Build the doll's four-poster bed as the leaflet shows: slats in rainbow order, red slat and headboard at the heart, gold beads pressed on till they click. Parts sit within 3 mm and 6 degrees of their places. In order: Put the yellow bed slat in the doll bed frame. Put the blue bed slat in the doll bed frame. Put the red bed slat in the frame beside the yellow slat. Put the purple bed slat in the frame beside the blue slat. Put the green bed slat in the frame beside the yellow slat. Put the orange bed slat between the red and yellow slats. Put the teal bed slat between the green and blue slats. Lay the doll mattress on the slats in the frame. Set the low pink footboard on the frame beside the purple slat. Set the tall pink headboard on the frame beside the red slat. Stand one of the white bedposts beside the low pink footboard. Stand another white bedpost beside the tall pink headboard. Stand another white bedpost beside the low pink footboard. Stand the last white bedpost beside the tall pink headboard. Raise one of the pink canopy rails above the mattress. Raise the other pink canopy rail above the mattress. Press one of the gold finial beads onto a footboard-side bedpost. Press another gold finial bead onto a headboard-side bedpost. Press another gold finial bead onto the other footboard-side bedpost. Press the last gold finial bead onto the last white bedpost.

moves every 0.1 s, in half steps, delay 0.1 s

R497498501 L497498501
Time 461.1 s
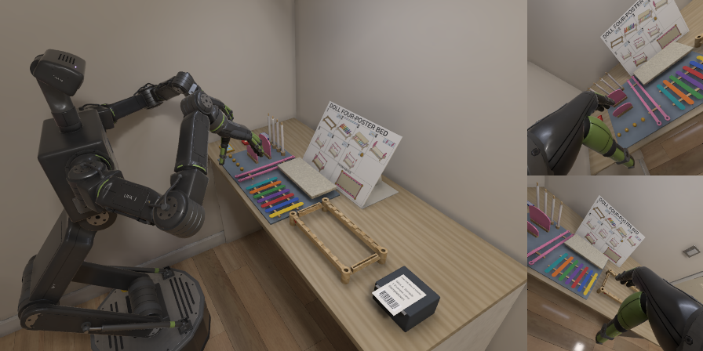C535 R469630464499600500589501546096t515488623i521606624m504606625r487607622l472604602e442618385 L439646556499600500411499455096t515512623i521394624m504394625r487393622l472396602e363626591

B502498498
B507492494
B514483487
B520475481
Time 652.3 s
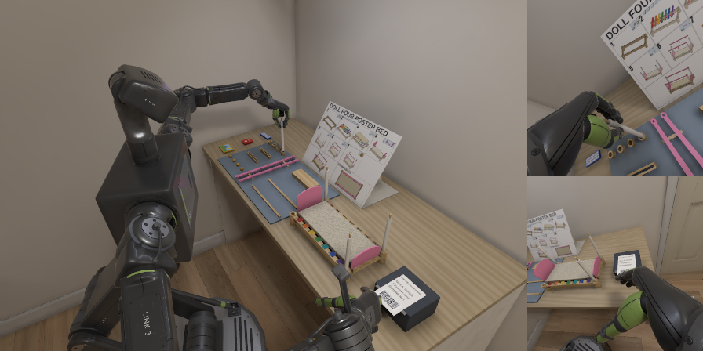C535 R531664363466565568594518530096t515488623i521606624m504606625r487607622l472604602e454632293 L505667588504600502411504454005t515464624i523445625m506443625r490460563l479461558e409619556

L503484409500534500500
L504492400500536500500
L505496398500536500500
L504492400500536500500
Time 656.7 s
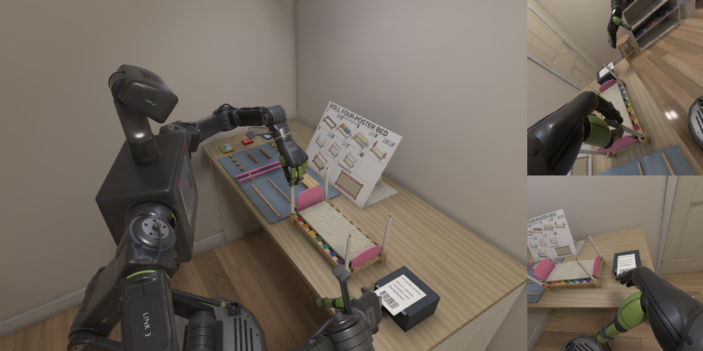C535 R531665363466565568594518530096t515488623i521606624m504606625r487607622l472604602e454631293 L509661471502600495446505584005t515464624i523445625m506444625r490460563l479461558e449637548

hold
L497500501503500499500
L497504501
L497508501503500499500
L497510501
L497510501
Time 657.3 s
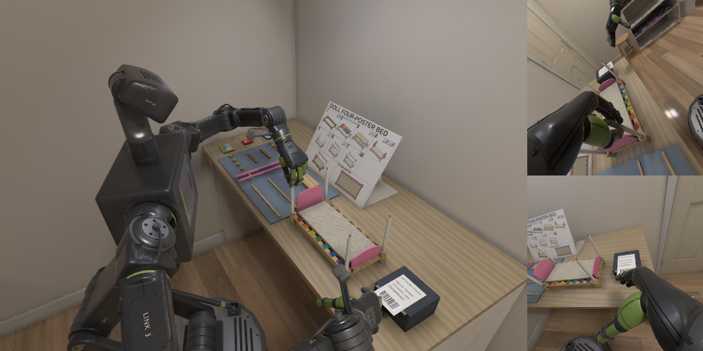C535 R531665363466565568594518530096t515488623i521606624m504606625r487607622l472604602e454631293 L508662471502600497446503584005t515464624i523445625m506444625r490460563l479461558e449637547

L497510501
L499506502
hold
hold
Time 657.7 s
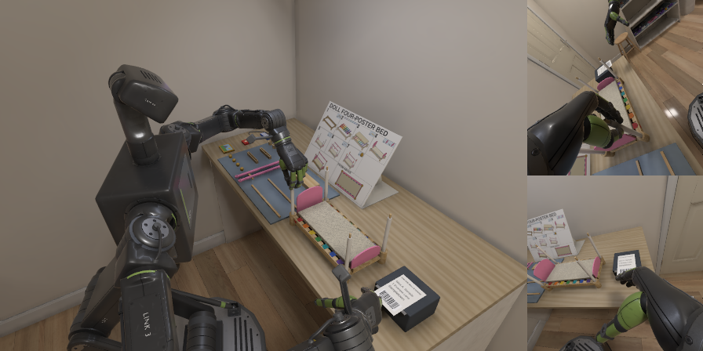C535 R531665363466565568594518530096t515488623i521606624m504606625r487607622l472604602e454631293 L508665471502600497446503584005t515464624i523445625m506444625r490460563l479461558e449638547

hold
L497506501
L497516501
L497520501
L497516501t499498500m500501500r500500499l500500499
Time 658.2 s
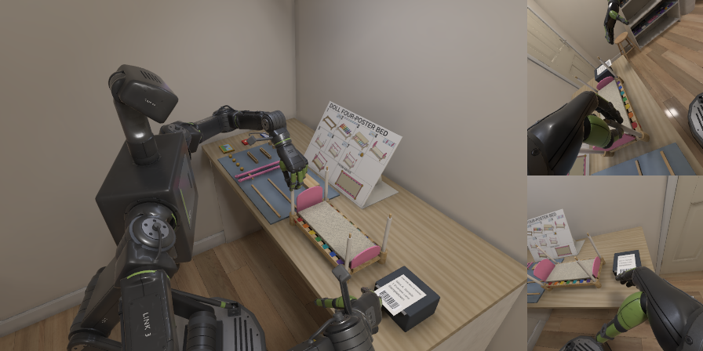C535 R531665363466565568594518530096t515488623i521606624m504606625r487607622l472604602e454631293 L509666471502600497446503584005t515464624i523445625m506444625r490460563l479461558e449638548

L497510501t500499500i500501500
Lt500501500i500499500m500499500r500500501l500500501
Lt500503500i500496500m500497500r500500501l500500501
Lt500505500i500494500m500495500
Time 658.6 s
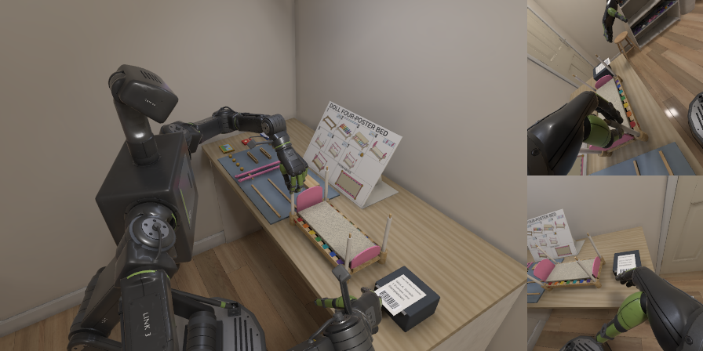C535 R531665363466565568594518530096t515488623i521606624m504606625r487607622l472604602e454631293 L509669471502600497446503584006t515465624i524445625m506443626r491460563l479461557e448639548

Lt500510500i500488500m500489500r500500501l500500501
Lt500507500i500491500m500492500
Lt500504500r500500502l500500501
Ll500500501
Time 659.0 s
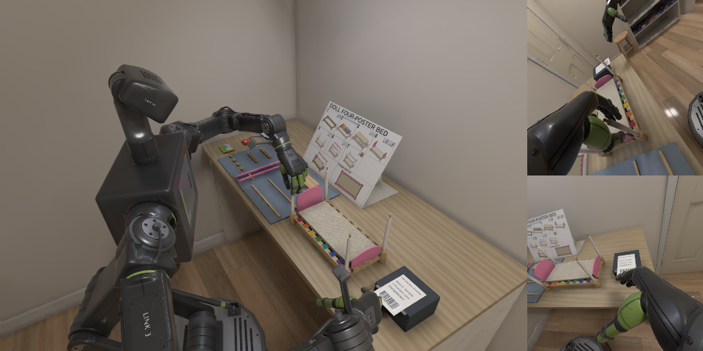C535 R531665363466565568594518530096t515488623i521606624m504606625r487607622l472604602e454631293 L508669471502600497446503584024t515473624i523434625m506434626r491460564l479461558e448639548

hold
hold
hold
L498474499e506486501
L498448499
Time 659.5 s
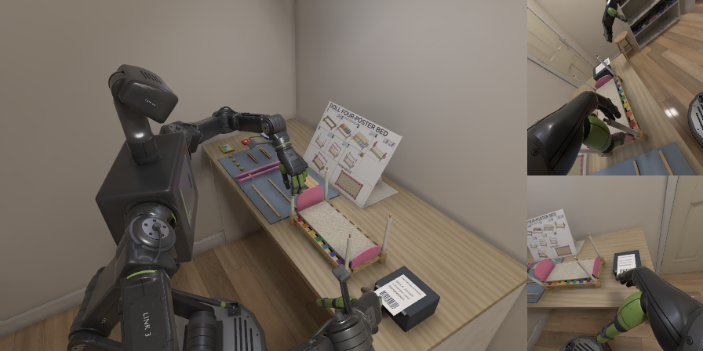C535 R531665363466565568594518530096t515488623i521606624m504606625r487607622l472604602e454631293 L508669471502600497446503584026t515474624i523433625m506433626r491460566l478461559e448639548

L497422501
L496416507t500496500i500504500m500504500
L488452539t500496499i500501500m500502499r500500499l500500499
L481498574500502500500t500497500i500503500m500503500r499500500l501500500
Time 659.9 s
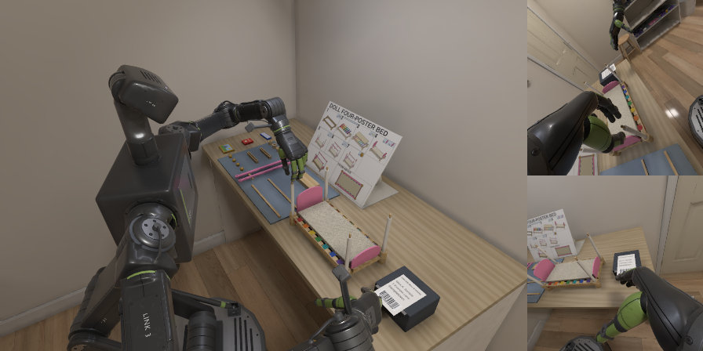C535 R531665363466565568594518530096t515488623i521606624m504606625r487607622l472604602e454632293 L508653472502600497446504584022t515472624i523435625m506434626r491460566l478461559e451634547

L475532593t500497500i500501500m500502500r500500499
L476546596500502500500t500499500i500502500r500500501l500500501
L476550596500504500500t500498500r500500499l500500499
L475550593t500501500r500500501l500500501
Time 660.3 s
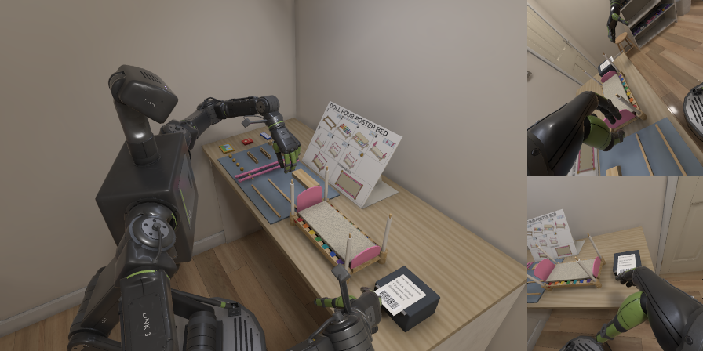C535 R531664363466565568594518530096t515488623i521606624m504606625r487607622l472604602e453631293 L503661492502600497447504585017t515469624i523436625m506437625r490460566l479461559e434631554

L475550593500502500500t500501500
L475550593502502501500l500500501
L475550593502504501500
L476550591
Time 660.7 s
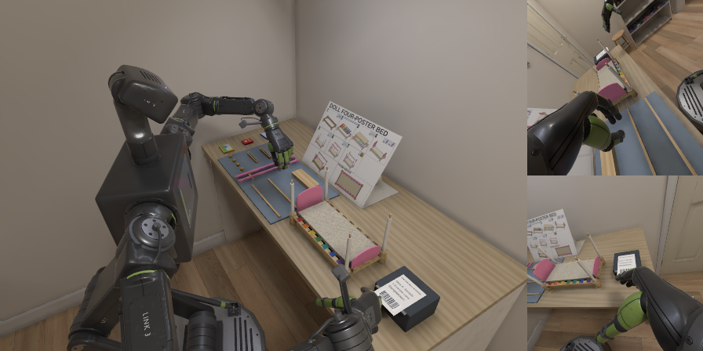C535 R531664363466565568594518530096t515488623i521606624m504606625r487607622l472604602e454632293 L498672512502600497449504586018t515470624i523437625m506437625r490460566l479461560e418626556

L477550594500502500500
L476550591502504501500
L476550591502504501500
L476550591
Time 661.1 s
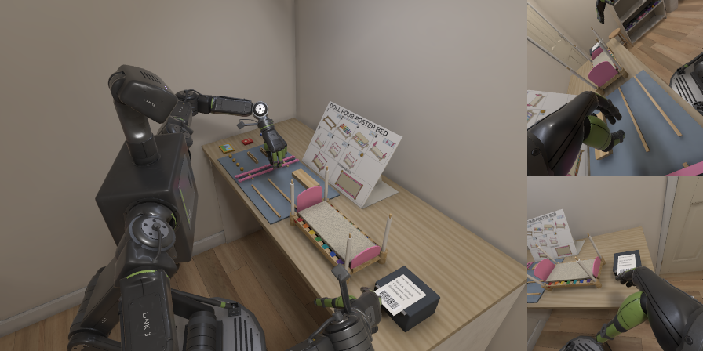C535 R531664363466565568594518530096t515488623i521606624m504606625r487607622l472604602e454632293 L494683533502600497451504587018t515470624i523437625m506437625r490460566l479461560e412622556

L476548587502504501500
L479544577
L485542558
L490534536
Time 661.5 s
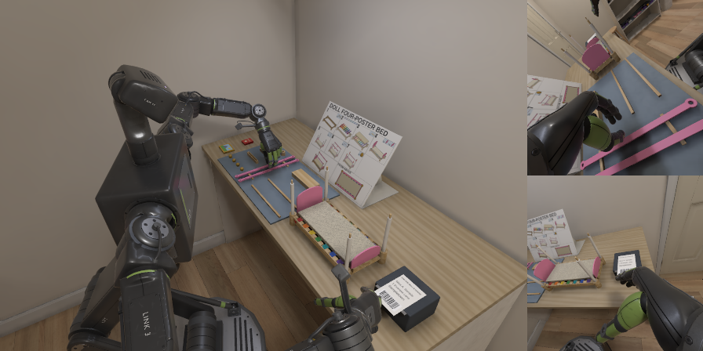C535 R531664363466565568594518530096t515488623i521606624m504606625r487607622l472604602e454632293 L489693552502600497452503588018t515470624i523437625m506437625r490460566l479461560e413623556

L495520513
hold
hold
L500496500
